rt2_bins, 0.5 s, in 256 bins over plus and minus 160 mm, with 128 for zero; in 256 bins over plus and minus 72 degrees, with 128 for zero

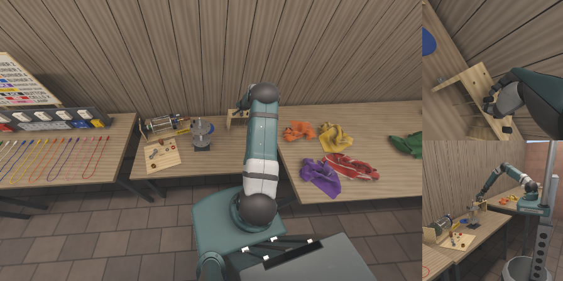R 698 -265 186, 1 -28 -96, 100 -5 3, 12, tips 15 28 124, 16 66 126, 6 43 74. Camera 10 154 926, 56 -15 -82, -26 -96 0

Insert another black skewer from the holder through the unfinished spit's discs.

0 127 127 129 128 128 128 252 128 134 128 129 120 128 128 128 128
